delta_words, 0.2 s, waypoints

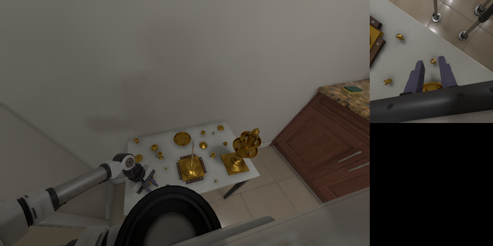R -155 663 166, 37 91 -19, -48 1 -88, 26. Base. Head -14 48. Camera 738, 0 74 67, 100 0 0

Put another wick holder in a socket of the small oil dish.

R right 1 down 11 tipaway 0 B500500500
